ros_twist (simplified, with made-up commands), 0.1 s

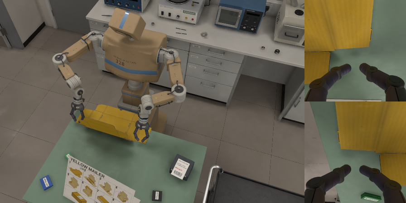R 514 -230 916, 40 -1 -92, 1 100 0, 14, tips 0 -16 146, 0 15 147. L 514 234 916, 40 0 -91, 0 100 0, 14, tips 0 16 146, 0 -15 147. Base. Camera 1348 584 2506, -58 -19 -79, -32 95 1

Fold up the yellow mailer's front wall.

right_twist: {linear: {x: 0.019, y: 0.026, z: 0.059}, angular: {x: -0.09, y: -0.04, z: 0.65}}
right_gripper: {position: 0.024}
right_thumb: {thumb_x: 0.000, thumb_y: -0.041, thumb_z: 0.000}
right_index: {index_x: 0.000, index_y: 0.041, index_z: 0.000}
left_twist: {linear: {x: -0.011, y: -0.047, z: 0.008}, angular: {x: 0.03, y: 0.04, z: -0.13}}
left_gripper: {position: 0.027}
left_thumb: {thumb_x: 0.000, thumb_y: 0.085, thumb_z: 0.000}
left_index: {index_x: 0.000, index_y: -0.086, index_z: 0.000}
cmd_vel: {linear: {x: 0.000, y: 0.000}, angular: {z: 0.00}}
